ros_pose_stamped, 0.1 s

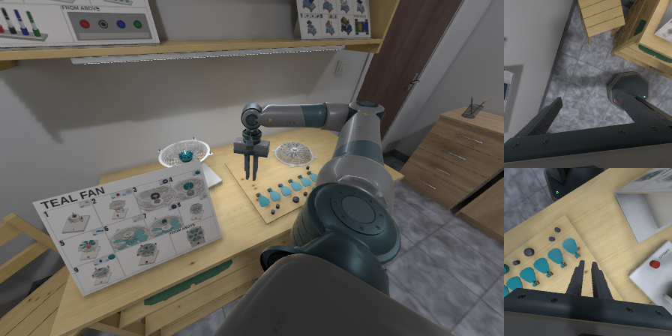R 398 -498 119, -3 7 -100, 93 36 0, 18. L 378 532 386, 0 0 -100, 0 -100 0, 128. Base. Head -56 40. Camera 101 -70 605, 43 -63 -64, -83 -56 0
right_pose: {position: {x: 0.3980, y: -0.4983, z: 0.1193}, orientation: {x: -0.566, y: -0.824, z: -0.022, w: 0.031}}
right_gripper: {position: 0.0176}
left_pose: {position: {x: 0.3784, y: 0.5319, z: 0.3858}, orientation: {x: 1.000, y: 0.000, z: -0.001, w: 0.001}}
left_gripper: {position: 0.1280}
base: {forward: 0.0000, left: 0.0000, turn_left: 0.000}
head: {pan: -0.971, tilt: 0.699}

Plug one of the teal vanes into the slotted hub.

right_pose: {position: {x: 0.3622, y: -0.5049, z: 0.0926}, orientation: {x: -0.335, y: -0.941, z: -0.012, w: 0.043}}
left_pose: {position: {x: 0.3778, y: 0.5318, z: 0.3860}, orientation: {x: 1.000, y: 0.000, z: -0.001, w: 0.001}}
base: {forward: 0.0000, left: -0.0001, turn_left: 0.000}
